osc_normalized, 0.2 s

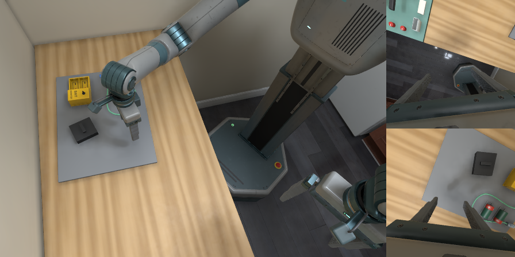R 629 -302 967, 1 0 -100, -24 -97 0, 82. L 520 260 1167, 0 0 -100, 0 -100 0, 128. Base. Camera 820 85 1739, -40 -27 -88, -71 70 11

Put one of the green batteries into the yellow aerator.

[-0.135, -0.256, -0.021, 0.003, -0.001, -0.111, -0.11, 0.000, 0.000, 0.000, 0.000, 0.000, 0.000, -1.00, 0.000, 0.000, 0.000]
